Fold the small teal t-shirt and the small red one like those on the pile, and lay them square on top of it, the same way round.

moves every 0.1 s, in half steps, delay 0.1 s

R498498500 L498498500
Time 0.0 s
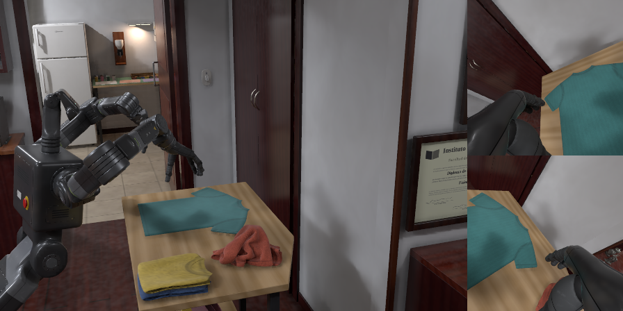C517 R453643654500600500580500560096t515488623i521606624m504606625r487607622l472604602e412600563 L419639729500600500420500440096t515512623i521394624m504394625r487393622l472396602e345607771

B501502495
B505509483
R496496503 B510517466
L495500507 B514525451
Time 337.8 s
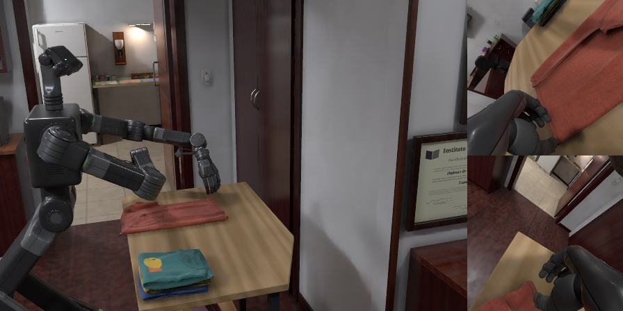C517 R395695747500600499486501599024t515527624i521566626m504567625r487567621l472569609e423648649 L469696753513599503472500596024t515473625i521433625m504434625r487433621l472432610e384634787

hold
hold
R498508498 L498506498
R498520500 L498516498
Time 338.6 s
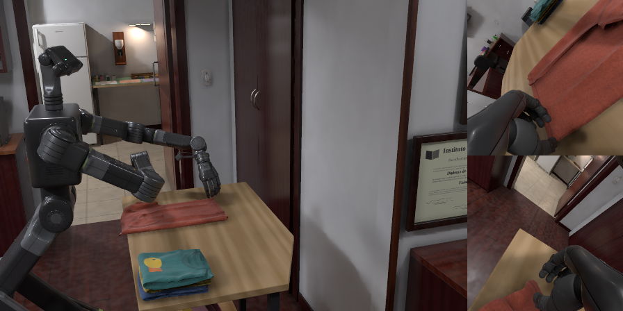C517 R395700747500600500486500599024t515527624i521566626m504567625r487567621l472569609e421651648 L469701753513599503472500596024t515473625i521433625m504434625r487433621l472432610e385637785

R498524500 L500520498
R496522500 L498520498
R498514498
hold
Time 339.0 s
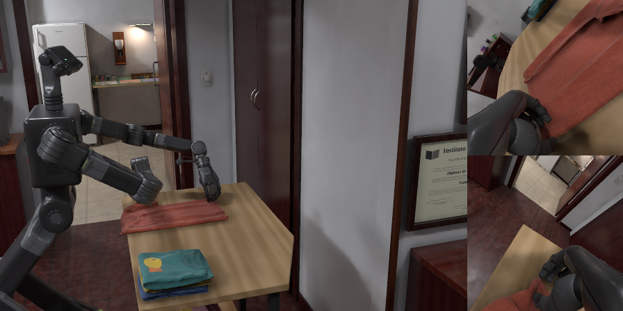C517 R395705747500600500486500599024t515527624i521566626m504567625r487567621l472569609e420653648 L469705752514599503472501596024t515473625i521435625m504434625r487433621l472432610e385639783

L498506500
hold
hold
Rt500505500i500494500m500495500r500496500l500495500 L498504502494502503500t500494500i500503501m500505500r500504500l500506500
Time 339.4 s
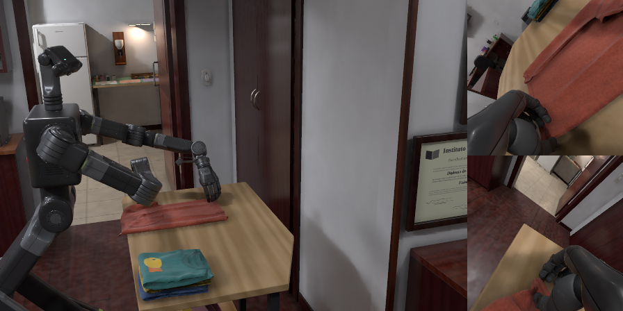C517 R395705747500600500486500599024t515527624i521566626m504567625r487567621l472569609e420653648 L469705752514599503472501596024t515473625i521435625m504434625r487433621l472432610e385639783

L500504502485502506500
R500500496t500505500i500494500m500495500r500496500l500495500 L500504500487500506500t500494500i500505500m500505500r500504500l500506500
Rt500505500i500494500m500494500r500496500l500495500 L498506496t500493500i500507500m500506500r500504500l500506500
R501500494t500505500i500494500r500496500l500495500 L499506492i500507500m500505500r500504500l500506500
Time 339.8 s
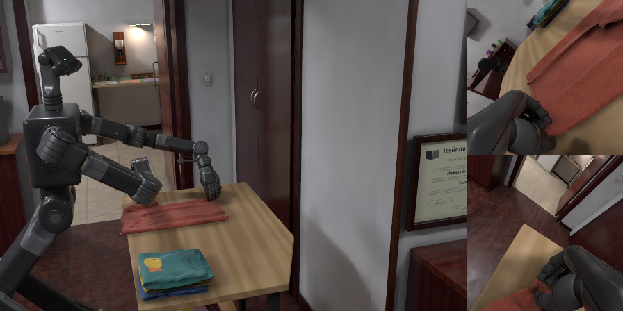C517 R395705747500600500486501599013t515532625i521559626m504560626r487562621l472562609e420653648 L469705753511599495472508596015t515469625i521440626m504440626r487438621l472439610e387640781

Rt500505500i500493500m500494500r500496500l500495500 Lt500491499i500506500m500506500r500504500l500506499
Rt500506500i500493500m500494500r500495500l500495500 Lt501490499i500507500m500506500r500504500l500507499
R500502496t500506500i500493499m500494500l500495500 L499506494t501491499i500507499m500506500r500504500
R501502494t500506499i500493498m500494499r500495500l501495500 Lt501492499i500508498m500506499r500504500l501505500
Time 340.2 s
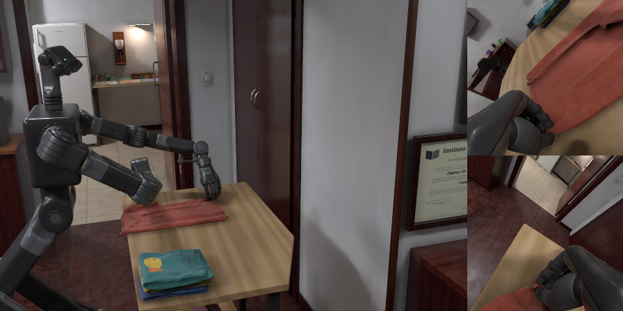C517 R395705747500600500486500599001t515536625i522552626m504553626r487556621l472556609e420653648 L469705752511599495473507596002t514463626i521447627m504447626r487444621l472448609e387640781

Rt500507499m500494499r500495500l501494500 L498506496t501491499i500507498m500507499r500505500
Rt501510497i499494498m500498499r500494500l500495500 Lt502480493i499510496m500505497r500508500
R501502494t503524490i498486494m501494496r500494500 L498508496t505465484i498518492m501509495l500501500
Rt505538480i496478489m501490494 Lt507454474i497525487m501512492
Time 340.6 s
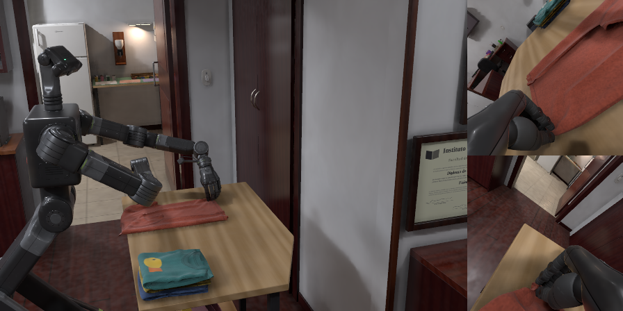C517 R395705746500600500486500599000t515538625i523551626m504551626r487550622l472550609e420653647 L469705751511599495473508596000t514462626i521450626m504449626r487451621l473451609e387640780

R501502494t506541477i495475488m501488494 L499506494i497525487
Ri494477488 L498506496
Ri495476488
Rt507541477m501487493
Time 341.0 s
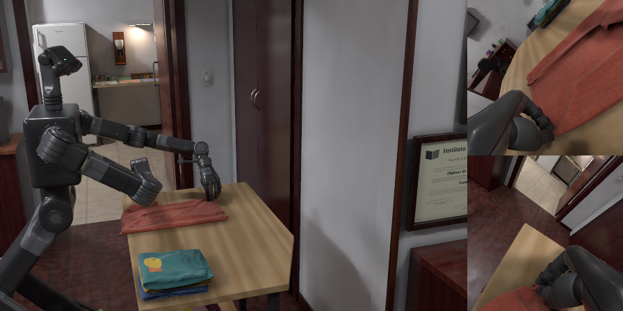C517 R395705746500600500486500599000t514540624i523551626m505551626r487547622l472549609e420653647 L470705751511599495473508596000t515462626i522451625m508449626r487453621l472451609e387640780

Ri496475487
Ri496475487
hold
hold
R503488492504500500500 L498500496504500500500
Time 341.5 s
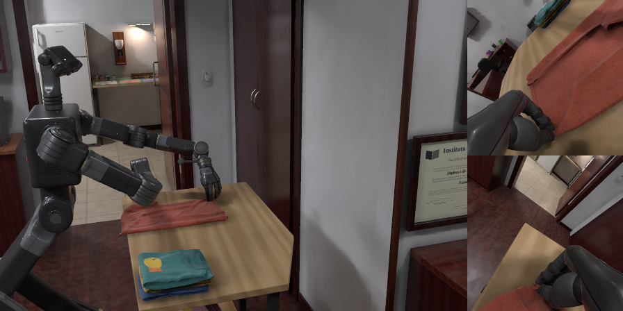C517 R395705746500600500486500599000t513541624i522551626m502550625r487547621l472549609e420653647 L470705751511599495473508596000t515462626i522451625m508449626r487453621l472451609e387640780

R504470486508498501500 L499494492508500501500
R504458480510496501500 L499486488510500501500e505482507
R503454476512496503500 L502480486512500501500
R503456472512496503500 L502476484512502499500
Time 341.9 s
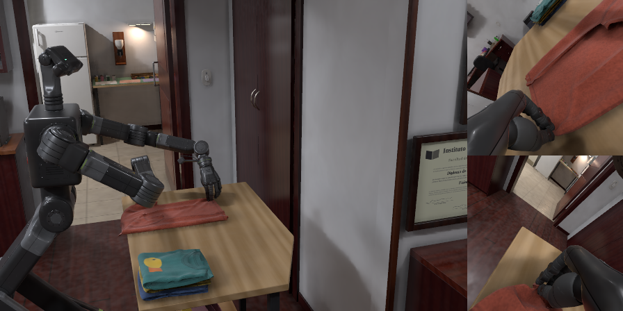C517 R396698743499600506484494599000t513541624i522551626m502550625r487547621l472549609e423652641 L470703750509600502473501596000t515462626i522451625m508449626r487453621l472451609e388637781

R506458468512496503500 L502478482512502499500
R506460465510496501500e518484454 L502480480510500501500
R509464461510496501500e516484450 L505480478510500501500
R509468457510496503500e513486445 L505484476512500501500
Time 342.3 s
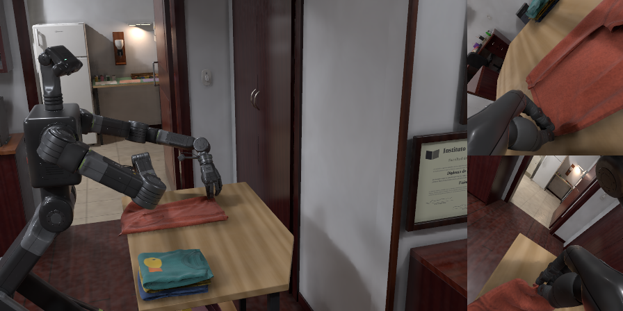C517 R398690737497599514482486597000t513541624i522551626m502550625r487547621l472549609e426649631 L471699746509599509473493596000t515462626i522451625m508449626r487453621l472451609e390634781

R510470453510498503500 L505484474512500501500
R510474451512498503500 L505486474510500499500
R510480451512496503500 L505488472510502499500
R510484449512496503500 L505490472512500501500
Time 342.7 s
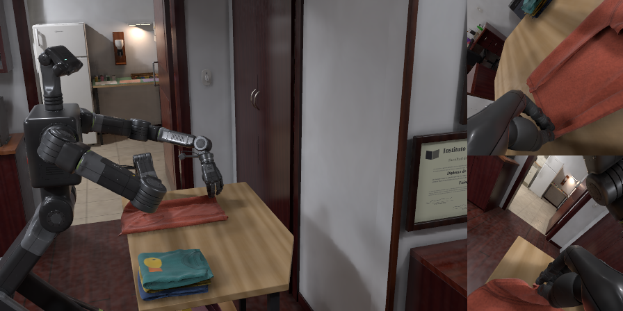C517 R400685727494597522480477595000t513542624i522551626m502550625r487547621l472549609e427648618 L472697742509598517474486595000t515462626i522451625m508449626r487453621l472451609e393631779

R510488449510496501500 L505490472512500501500
R510494449510496501500 L505494474510500501500
R512500451510496503500 L505496474510500501500
R510506453510496503500 L505498474512500499500
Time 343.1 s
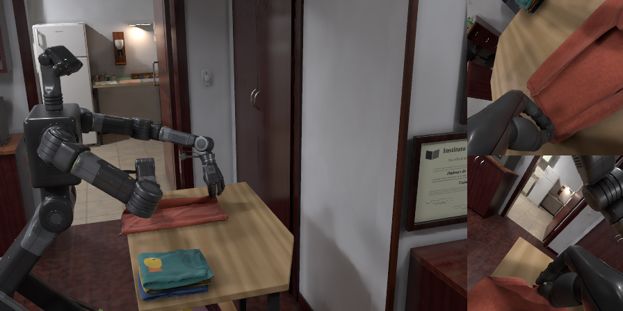C517 R403684717492595529478470593000t513542624i522551626m502550625r487547621l472549609e426645604 L474696736507597525474478594000t515462626i522451625m508449626r487453621l472451609e396629774

R512508453512496503500 L505500474512502499500
R510514455512496503500 L505502476510502501500
R509518459510496503500 L505504478510500501500
R507524463510496501500 L504506480512500501500
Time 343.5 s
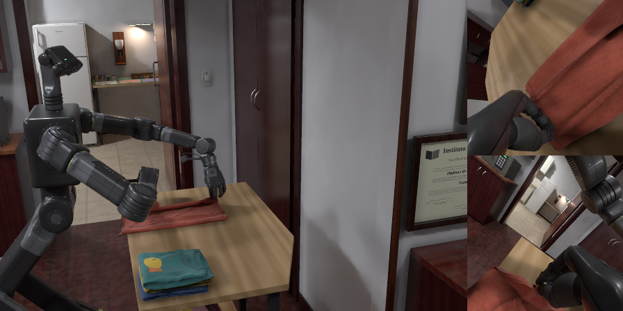C517 R405686708489593536476462589000t513542624i522551626m502550625r487547621l472549609e423643593 L475696732507594532474471592000t515462626i522451625m508449626r487453621l472451609e400628769

R506526466512496501500 L502508482512500499500
R506532468512496501500 L502510484510500499500
R505532474510496501500 L502512486510500499500
R505536478510496503500 L501514488512500501500
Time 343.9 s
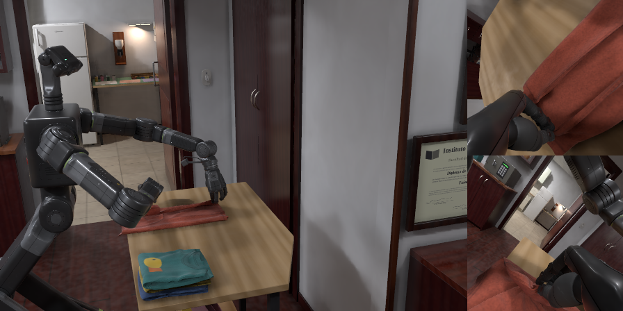C517 R407693702487589543474455585000t513542624i522551626m502550625r487547621l472549609e417645585 L476699729506592540474463589000t515462626i522451625m508449626r487453621l472451609e402628763

R502536484510496503500 L501512490512502501500
R501528490508498501500 L499508494
hold
L498500502
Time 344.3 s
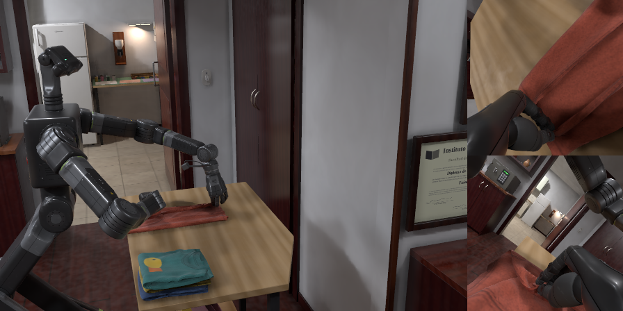C517 R408698699485586548474450582000t513542624i522551626m502550625r487547621l472549609e411651583 L477701727506589545476458587000t515462626i522451625m508449626r487453621l472451609e403629760

R498498502
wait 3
R498498502
L498498504
hold
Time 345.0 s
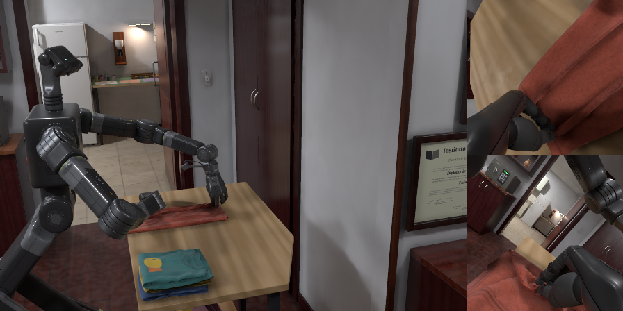C517 R408698699485587548474450582000t513542624i522551626m502550625r487547621l472549609e411651583 L477701727506589544476458588000t515462626i522451625m508449626r487453621l472451609e403629760

L498498502
hold
hold
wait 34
R498500496502500500500 L498498500504500500500
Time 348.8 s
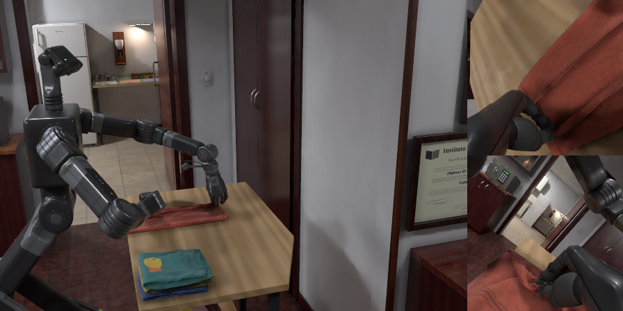C517 R408698700485587548474450583000t513542624i522551626m502550625r487547621l472549609e412651584 L477701728506589544476458588000t515462626i522451625m508449626r487453621l472451609e403629760

R501502490504500500500 L500498500508500501500e508490485
R502502486504500500500 L500500498508500503500
R502502486504500502500 L500500498508498503500
R502502486504500502500 L498500498508500501500
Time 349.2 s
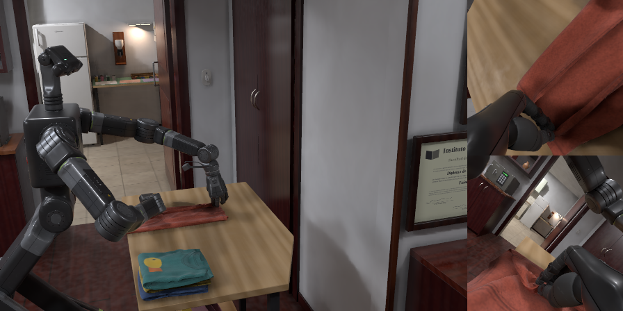C517 R408699697484585550474447581000t513542624i522551626m502550625r487547621l472549609e408653581 L477702727504587549476453585000t515462626i522451625m508449626r487453621l472451609e405628756

R504502486506500501500 L498500500510500501500
R502502486 L498500500508500503500
R501502488504500500500e491500491 L500498498508500503500
R501500492 L500498500
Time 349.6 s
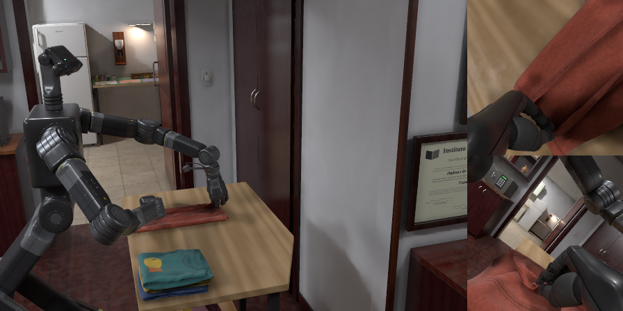C517 R409700694484583553475445579000t513542624i522551626m502550625r487547621l472549609e405654579 L477702727502584554477448582000t515462626i522451625m508449626r487453621l472451609e406627753

L498498500
hold
hold
hold
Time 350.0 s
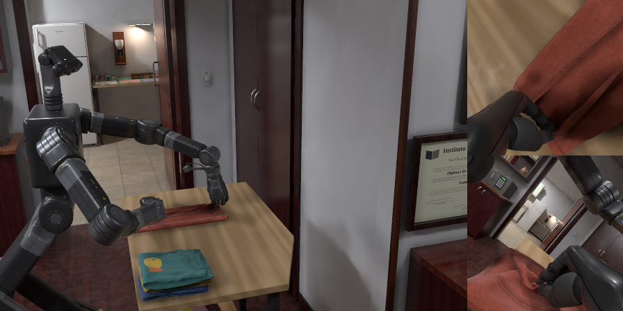C517 R409700694484583553475444579000t513542624i522551626m502550625r487547621l472549609e405654579 L477702727502584555477447582000t515462626i522451625m508449626r487453621l472451609e406627752

hold
Rt507539478 Lt506456475i496523488m497512493
Rt506528486i498483492m503494496r500504501l499504501 Lt504468484i498514493m496507496r500496501l499496501
Rt503504497i499501499m502507499r500511501l499511501 Lt502491495i499495500m496496498r500489501l499491501
Rt502487500i500507498m502515500r500516501l500517500 Lt501509499i500485500m497487500r500485501l499484501
Rt502484501i502515500m501514500r501511500l501515499 Lt502513499m499486499r500483501l500488500
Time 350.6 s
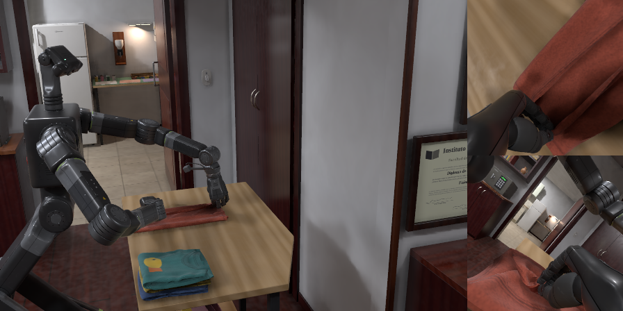C517 R409700694483583553475444579000t513541623i520555625m503557625r487557622l471560610e405654579 L477702727502584555477447582001t515460623i521444626m505444625r487443622l471442610e406627752

Rt502483501i501515499m501511500r500508499 Lt501517501i501486499m499488501r501491499
Rt501493500i500509500m500504500r500505499 Lt500507500i500494500m499495500r500496499l501494499
R498498502t500499500i500501500 Li500498500m500499500r500499499l501496499
Rm500499500 L498496502t500499500m500501500
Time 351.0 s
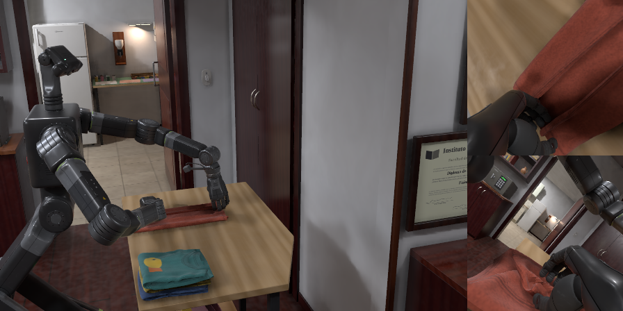C517 R409700694483583553475444579027t515526624i521568625m504567625r487566621l472569609e405654579 L477702727502584555477447582026t515474624i521433625m504433625r487433622l472432609e406627752

R498496502496500500500 L498494502496500498500
R498494500492500499500 L498492502490500497500t500499500
R498492500488500497500 L498492502484500496500
R498494500485500494500 L498494502478500497500
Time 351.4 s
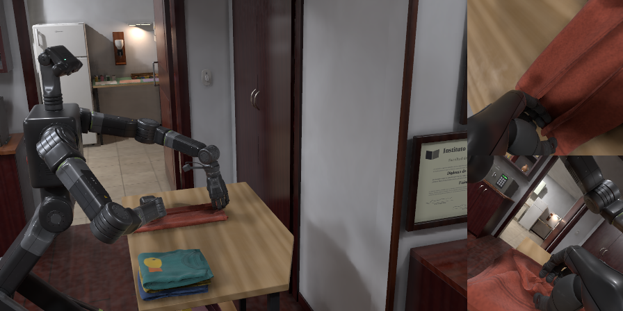C517 R409699693484586549474448582025t515527624i521567625m504566625r487567622l472569609e408651579 L477701727504587550476453585025t515473624i521433625m504434625r487433621l472431609e405627756

R498494498481500494500 L498496500474498495500
R501496494479500493500 L498500500470498494500
R501498490477500493500 L500502496468500494500
R502500486477500493500 L501500494468500494500
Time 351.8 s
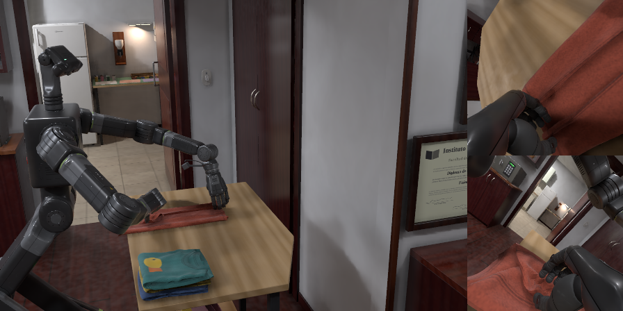C517 R410699692489593536472462588025t515527624i521567625m504566625r487567622l472569609e415643580 L478701726507595531474472592024t515473624i521433625m504434625r487433621l472431609e402631763

R505500478477500493500 L501498490470498494500
R505502472479500493500e518468498 L501496488472498495500
R506498470484500496500 L502494484480500496500
R506494466488500497500 L502490484486500496500
